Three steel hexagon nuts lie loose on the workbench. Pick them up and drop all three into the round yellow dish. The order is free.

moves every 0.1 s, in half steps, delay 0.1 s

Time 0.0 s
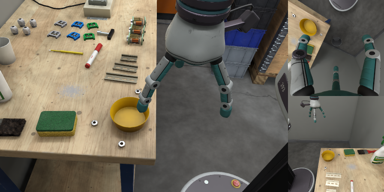C547 R515561315500600500496500400119t500431623i559534623m441534623e566479325

R502500502
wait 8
R499500504t500501500i499500500m501500500
R495504505500496500500t500512500i490494500m510494500
R490512509500488500500
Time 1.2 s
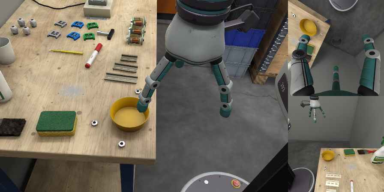C547 R515561315500600500496500400119t500433623i558534623m442534623e565479325

R483524515500480500500t500510499i491495499m509495499
R474538522500474500500t500506499i491495499m509495499
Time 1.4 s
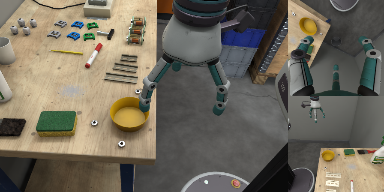C547 R514563315500600500500500400104t500441624i551529624m449529624e564480326

R463554528500470500500t500506500i490494500m510494500
R458568534500470500500t500505500i489494499m511494499
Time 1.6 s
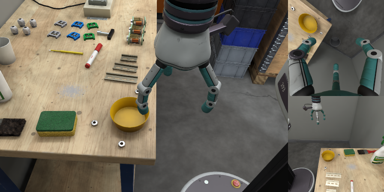C547 R511567317500600500509500400094t500445623i546527623m454527623e561482326

R458578536500470502500t500506500i489494495m511494495
R458582534500470502500t500507500i489494491m511494491
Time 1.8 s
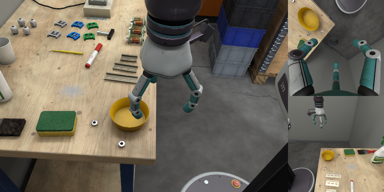C547 R506576322501600500523500403079t500450623i538522623m462522623e551488327

R460584532500468502500t500508499i489494490m511494490
R463584530500468502500t500509496i490494493m510494493
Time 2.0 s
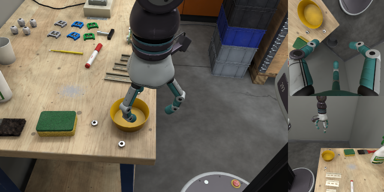C547 R501585325501600500535500406064t500454623i530518617m470518617e544494329

R467586527500470502500t500509493i491495496m509495496
R469590525500470502500t500510491
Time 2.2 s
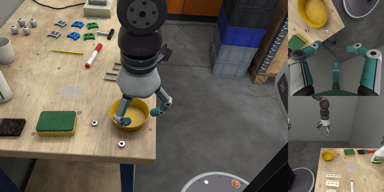C547 R497595328500600500546500411051t500460620i524514612m476514612e538501330

R472590524500470502500t500511492i496498499m504498499
R476588520500470502500t500509495i498499500m502499500
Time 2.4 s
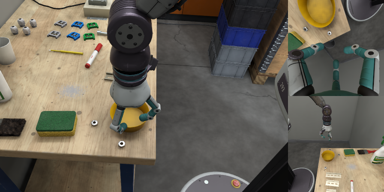C547 R494602330500600500553500415042t500465616i521512611m479512611e535505331

R483576515500470502500t500507498
R490562511500472502500t500506499
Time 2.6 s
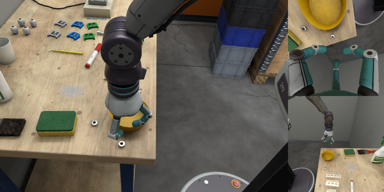C547 R491612333500600500563500422036t500472612i520511611m480511611e531513332

R495544507500478502500t500498501i493496497m507496497
R497528506500484500500t500502500i499500500m501500500
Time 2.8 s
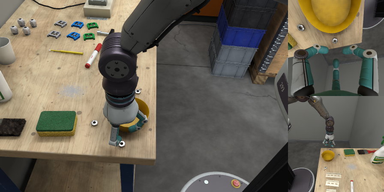C547 R490621334500600500572500431032t500476611i519511611m481511611e527521333

R499516504500492500500
R500510502500496502500i503502501m497502501
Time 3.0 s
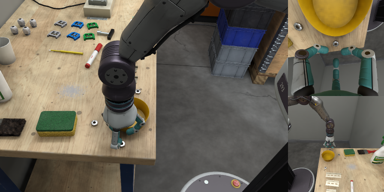C547 R489623334500600500575500434028t500475612i516509610m484509610e527522333

hold
R502502502500500500500
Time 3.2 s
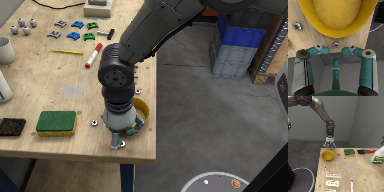C547 R489624334500600500576500435030t500477611i518511611m482511611e527523333

hold
hold
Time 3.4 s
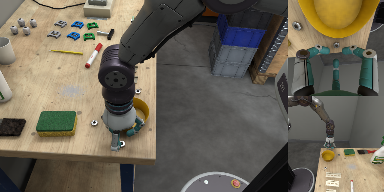C547 R489625334500600500576500435031t500478611i519511611m481511611e526524333

hold
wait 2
R504496503
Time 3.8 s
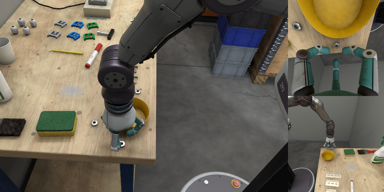C547 R489625334500600500576500435031t500478611i519511611m481511611e526524333

hold
R504498503
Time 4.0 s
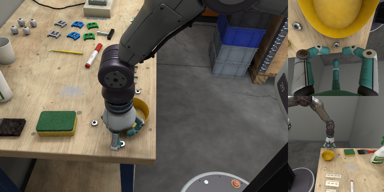C547 R489624334500600500576500435031t500478611i519511611m481511611e527523333

R504498503
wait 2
R504510503
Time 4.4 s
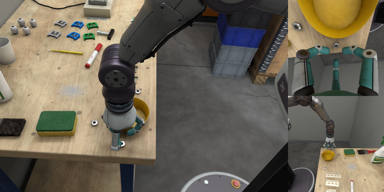C547 R489624334500600500576500435031t500478611i519511611m481511611e527523333

R505522505
R505532505
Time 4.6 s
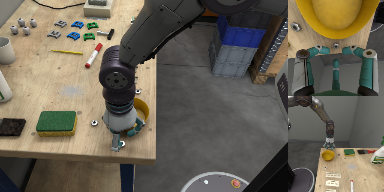C547 R490626334500600500576500435031t500478611i519511611m481511611e526524333

R504538503t500506500i496498500m504498500
R502532502
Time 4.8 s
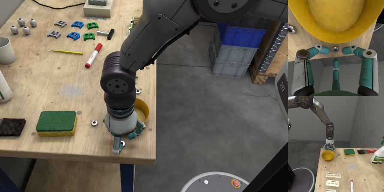C547 R490630335500600500576500435031t500478611i519511611m481511611e526527333

R504520503i496498500m504498500
R504508503t500503500i496498500m504498500
